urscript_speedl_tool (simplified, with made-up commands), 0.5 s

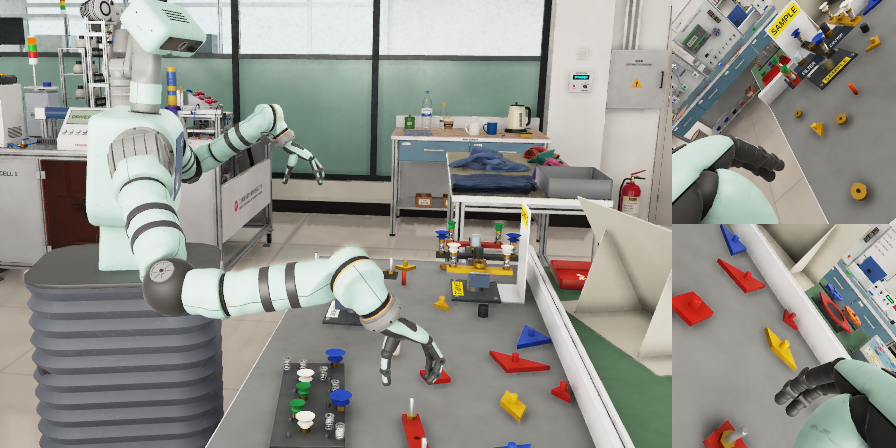R 119 494 1039, 0 100 1, 98 0 20, 56, tips 12 4 105, 20 73 105, 5 74 105. L -92 343 1982, 0 100 0, -100 0 4, 81, tips 13 10 103, 18 -89 104, 3 -90 105. Base. Camera 1382, 0 23 97, 100 -1 0

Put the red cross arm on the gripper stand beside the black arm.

right: speedl(in_tool([-0.093, 0.003, 0.042, -0.01, -0.01, 0.28]), a=5)
right: rq_move(76)
right: set_thumb([0.000, 0.000, 0.000])
right: set_index([0.000, 0.000, 0.000])
right: set_middle([0.000, 0.000, 0.000])
left: speedl(in_tool([0.001, -0.001, 0.000, 0.00, 0.00, 0.00]), a=5)
left: rq_move(0)
left: set_thumb([0.000, 0.000, 0.000])
left: set_index([0.000, 0.000, 0.000])
left: set_middle([0.000, 0.000, 0.000])
set_base([0.000, 0.000, 0.000])
